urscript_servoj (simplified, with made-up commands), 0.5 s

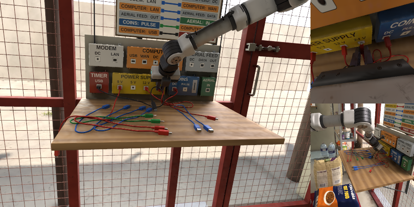R joints 67 100 -120 102 38 -53 -80, 825 -282 76, 59 -43 -68, -58 -82 1, 12. Torso joints 684. Base. Camera 254 361 231, 65 -71 -26, -72 -69 7
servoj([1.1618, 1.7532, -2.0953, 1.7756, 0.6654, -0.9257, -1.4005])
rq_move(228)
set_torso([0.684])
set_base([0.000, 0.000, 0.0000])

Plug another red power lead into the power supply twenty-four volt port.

servoj([1.1586, 1.7305, -2.0965, 1.7544, 0.6075, -0.9268, -1.3751])
rq_move(255)
set_base([0.000, 0.000, -0.0001])
